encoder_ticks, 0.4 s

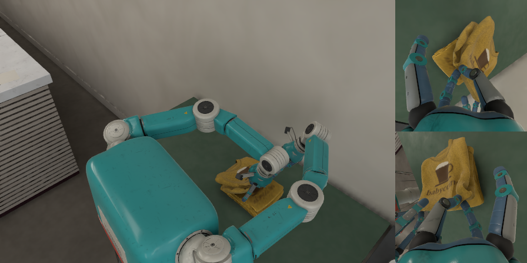R joints 90 24 -68 45 -63 92 -78, 541 -38 976, -30 40 -86, 40 -77 -50, 0, tips 0 -7 125, 75 0 122, 0 6 124, -76 0 122. L joints 107 3 -78 67 97 -107 20, 397 -56 978, 5 37 -93, -44 84 31, 0, tips 0 3 124, 75 0 122, 0 -10 125, -76 0 122. Torso joints 405. Base. Camera -209 -581 1929, 42 61 -67, 82 -57 -1
3077,2319,1280,2561,1328,3100,1156,0,0,-7,125,75,0,122,0,6,124,-76,0,122,3263,2083,1160,2816,3147,827,2277,0,0,3,124,75,0,122,0,-10,125,-76,0,122,405,0,0,2048

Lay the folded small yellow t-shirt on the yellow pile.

3051,2350,1281,2606,1325,3070,1175,0,0,23,102,75,0,121,0,-30,91,-76,0,122,3225,2063,1196,2805,3088,825,2283,0,0,-26,102,76,0,122,0,30,91,-75,0,122,404,0,0,2048
